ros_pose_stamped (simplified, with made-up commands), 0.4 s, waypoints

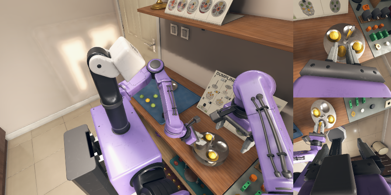R 369 -209 397, 0 0 -100, 0 -100 0, 94. L 411 -60 147, 69 -21 -69, -29 -96 0, 29. Base. Camera 22 -379 863, 27 71 -66, 90 -43 -10
right_pose: {position: {x: 0.3691, y: -0.2094, z: 0.3975}, orientation: {x: -1.000, y: -0.001, z: -0.001, w: 0.001}}
right_gripper: {position: 0.0940}
left_pose: {position: {x: 0.4110, y: -0.0595, z: 0.1469}, orientation: {x: 0.910, y: -0.137, z: 0.387, w: 0.058}}
left_gripper: {position: 0.0288}
base: {forward: 0.0000, left: 0.0000, turn_left: 0.000}

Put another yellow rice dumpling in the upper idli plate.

right_pose: {position: {x: 0.3692, y: -0.2093, z: 0.3974}, orientation: {x: -1.000, y: -0.001, z: -0.001, w: 0.001}}
left_pose: {position: {x: 0.4125, y: -0.0594, z: 0.1289}, orientation: {x: 0.910, y: -0.137, z: 0.386, w: 0.059}}
left_gripper: {position: 0.0272}
